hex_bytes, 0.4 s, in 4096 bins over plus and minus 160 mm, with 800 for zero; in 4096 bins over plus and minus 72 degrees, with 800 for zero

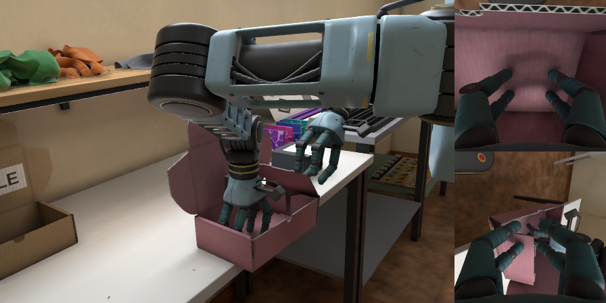R 160 297 784, -46 75 -48, -51 -66 -55, 24, tips 19 -20 131, 19 20 131, -19 20 131, -19 -18 131. L 19 410 735, 0 100 0, -66 0 -75, 49, tips 18 33 131, 19 -33 131, -19 -33 131, -19 32 131. Base. Camera 428, -2 30 96, 100 5 0

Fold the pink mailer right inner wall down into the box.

7C136B5007BE8057FFC9080080080080080080080080080080080C8048037F67FE80080080082681280B7FF8008008008008097F4800800800800800800
